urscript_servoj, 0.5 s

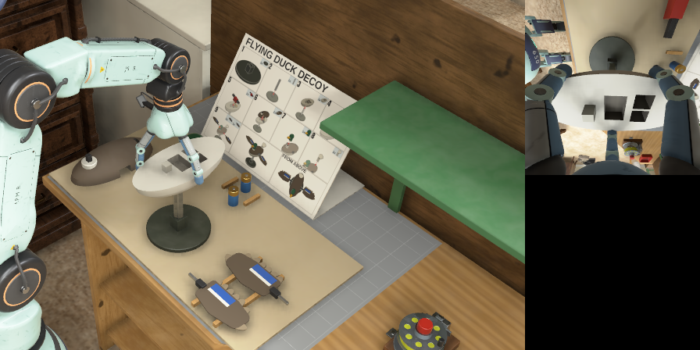R joints -7 -3 105 -4 66 35, 385 30 209, 1 -5 -100, 89 -46 3, 129, tips 0 -70 149, 55 34 150, -72 41 145. Torso joints 151. Base. Camera -365 -949 1268, 54 52 -66, 72 -69 6
servoj([-0.1157, -0.0589, 1.8387, -0.0756, 1.1598, 0.6167])
rq_move(23)
set_thumb([0.000, -0.070, 0.149])
set_index([0.055, 0.034, 0.150])
set_middle([-0.072, 0.041, 0.145])
set_torso([0.151])
set_base([0.000, 0.000, 0.0000])

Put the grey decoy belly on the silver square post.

servoj([-0.1283, -0.0629, 1.8586, -0.0786, 1.1478, 0.6692])
rq_move(50)
set_thumb([-0.003, -0.055, 0.151])
set_index([0.039, 0.038, 0.150])
set_middle([-0.030, 0.009, 0.150])
